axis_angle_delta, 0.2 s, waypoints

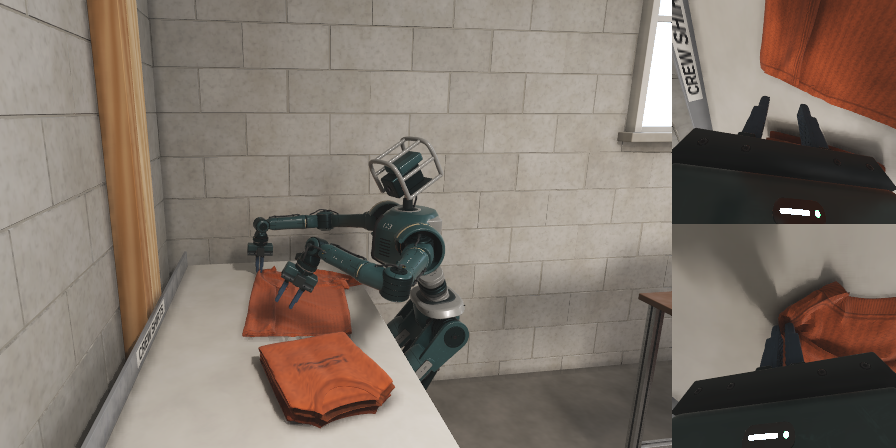R 604 -353 826, 8 -1 -100, -99 -8 -8, 6. L 511 271 925, 51 -4 -86, -86 6 -51, 40. Base. Camera 555 1727 1527, -14 -96 -23, -99 14 0

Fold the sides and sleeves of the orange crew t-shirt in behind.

right position: 0.0 0.0 -0.2; rotation: 0.03 -0.94 0.34 0.6; gripper: 1.6
left position: 0.0 0.0 0.0; rotation: -0.61 0.79 -0.05 0.3
base: 0.1 0.0 0.0
